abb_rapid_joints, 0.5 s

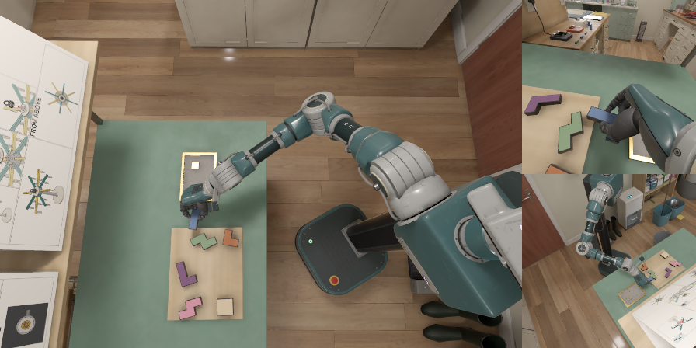R joints -10 49 0 96 37 -38 60, 512 -389 64, 32 41 -85, 78 -63 -1, 11, tips 15 29 124, 15 65 125, 6 45 62, -10 42 56, -22 42 51. Torso joints 856. Base. Camera 400 -165 1172, -13 -21 -97, -86 50 0
MoveAbsJ [-9.8,48.7,-0.2,96.1,37.4,-38.3,60.1], vmax, fine, tool0;
g_MoveTo 10.7;
Set_thumb [15.3,29.2,124.3];
Set_index [15.3,65.0,125.0];
Set_middle [6.3,44.9,62.5];
Set_ring [-10.4,42.3,55.8];
Set_little [-22.1,42.0,50.7];
Set_torso [855.8];
Set_base [0.0,0.0,0.0];

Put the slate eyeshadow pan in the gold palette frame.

MoveAbsJ [-17.1,66.7,-3.1,81.3,84.5,-21.6,25.6], vmax, fine, tool0;
g_MoveTo 0.0;
Set_thumb [15.6,37.6,122.2];
Set_index [16.4,57.0,122.9];
Set_middle [6.3,45.1,63.2];
Set_ring [-10.2,42.2,56.1];
Set_little [-21.5,41.5,51.0];
Set_torso [854.9];
Set_base [-0.1,0.1,0.0];
